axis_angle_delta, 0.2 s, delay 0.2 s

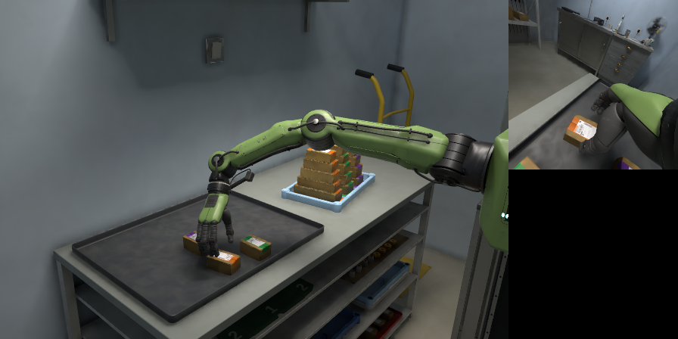R 388 -630 835, -5 23 -97, 97 23 0, 66, tips 15 7 125, 21 87 126, 4 87 125, -13 88 121. Base. Camera 1140 128 1438, -71 -61 -34, -66 75 2

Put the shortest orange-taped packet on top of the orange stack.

position: 0.0 0.3 -3.8; rotation: -0.95 -0.18 -0.25 3.7; thumb: 0.0 0.0 0.0; index: 0.0 0.0 0.0; middle: 0.1 0.0 0.0; ring: 0.0 0.0 0.0
base: 0.0 0.0 0.0
